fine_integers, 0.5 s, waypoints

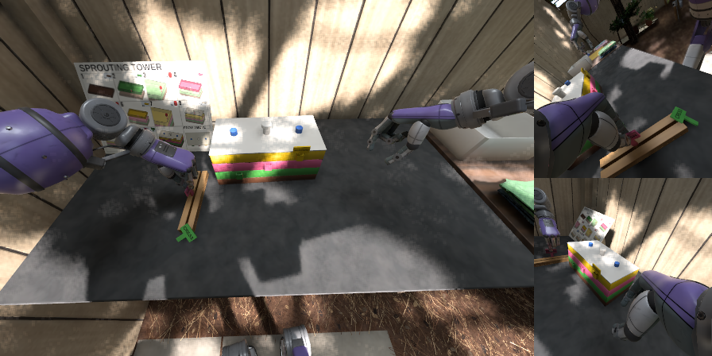R 421 -347 187, -7 30 -95, 95 31 3, 22, tips 15 21 124, 15 73 126, 6 44 74, -10 40 66. L 505 138 82, 0 1 -100, 19 98 1, 0, tips 15 -39 125, 17 -53 126, 6 -45 64, -10 -42 57. Base. Camera 169 -16 480, 61 -13 -78, -21 -98 0
42078,-34739,18743,-16879,-23404,-2997,2161,1478,2142,12434,1522,7251,12577,579,4354,7391,-1040,4004,6585,50478,13756,8159,2965,31251,85,0,1486,-3905,12482,1694,-5334,12620,637,-4455,6404,-1031,-4220,5715,0,0,0

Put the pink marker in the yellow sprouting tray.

42078,-34739,18742,-16881,-23405,-2996,2150,1452,2156,12432,1508,7212,12575,568,4368,7416,-1041,3997,6585,49530,9371,13378,-4313,29847,-1990,0,1590,-4841,12183,1742,-4442,12389,637,-4457,6392,-1027,-4184,5733,14,-9,1
